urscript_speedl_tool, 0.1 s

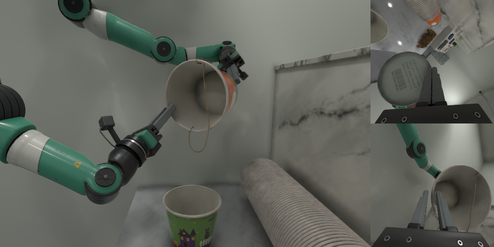R -46 62 545, 44 -47 77, 68 -38 -62, 19. L 143 -14 601, -6 46 -88, 75 -57 -35, 0. Base. Camera 473, 0 18 98, 100 1 0

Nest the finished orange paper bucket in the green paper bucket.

speedl(in_tool([-0.001, -0.006, 0.014, 0.00, 0.02, -0.01]), a=5) # right
rq_move(253) # right
speedl(in_tool([0.000, 0.000, 0.000, 0.00, 0.00, 0.00]), a=5) # left
rq_move(255) # left
set_base([0.000, 0.000, 0.00])
